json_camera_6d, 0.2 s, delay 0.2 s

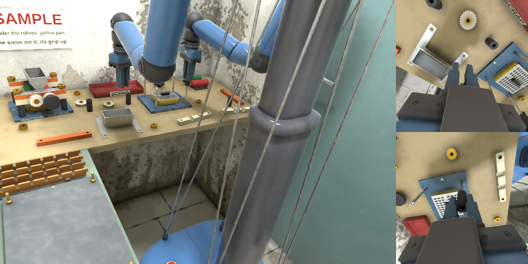R -42 -237 1215, -12 85 51, 51 50 -70, 20. L -291 -187 1105, -12 85 51, 52 -38 76, 15. Base. Camera 572, 12 -85 -51
{"right": {"position": [-0.042, -0.237, 1.215], "rotation": [0.850, -0.176, 0.496, 0.511, 0.498, -0.700], "gripper": 0.020}, "left": {"position": [-0.291, -0.187, 1.105], "rotation": [-0.845, -0.361, 0.395, 0.520, -0.384, 0.763], "gripper": 0.015}, "base": [0.000, 0.000, 0.000]}

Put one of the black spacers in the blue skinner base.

{"right": {"position": [-0.043, -0.232, 1.218], "rotation": [0.850, -0.176, 0.496, 0.511, 0.498, -0.700], "gripper": 0.000}, "left": {"position": [-0.291, -0.188, 1.105], "rotation": [-0.845, -0.361, 0.395, 0.520, -0.384, 0.763], "gripper": 0.015}, "base": [0.000, 0.000, 0.000]}
